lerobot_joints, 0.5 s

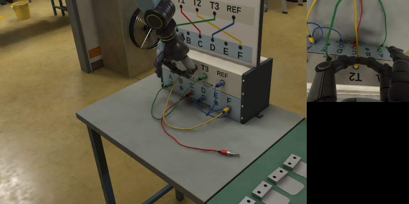R joints -1 74 -8 82 -114 -14 13, 872 -38 137, 32 8 -94, -23 97 0, 0, tips 0 -14 158, 30 94 176, 0 9 160, -30 94 176. Torso joints 936. Camera 190 -979 735, 43 74 -52, 83 -55 -10
{"j1.pos": -1.0, "j2.pos": 73.7, "j3.pos": -8.4, "j4.pos": 81.6, "j5.pos": -113.7, "j6.pos": -13.8, "j7.pos": 13.0, "grip.pos": 0, "thumb_x.pos": 0.0, "thumb_y.pos": -14.0, "thumb_z.pos": 158.0, "index_x.pos": 30.3, "index_y.pos": 94.4, "index_z.pos": 176.1, "middle_x.pos": 0.0, "middle_y.pos": 8.9, "middle_z.pos": 160.1, "ring_x.pos": -30.3, "ring_y.pos": 94.3, "ring_z.pos": 176.4, "t1.pos": 935.6}

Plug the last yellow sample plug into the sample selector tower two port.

{"j1.pos": -0.4, "j2.pos": 73.2, "j3.pos": -7.6, "j4.pos": 82.5, "j5.pos": -113.3, "j6.pos": -13.1, "j7.pos": 11.9, "grip.pos": 16, "thumb_x.pos": 0.0, "thumb_y.pos": -25.1, "thumb_z.pos": 157.7, "index_x.pos": 30.3, "index_y.pos": 122.1, "index_z.pos": 158.6, "middle_x.pos": 0.0, "middle_y.pos": 22.3, "middle_z.pos": 160.1, "ring_x.pos": -30.3, "ring_y.pos": 118.8, "ring_z.pos": 161.9, "t1.pos": 935.6}
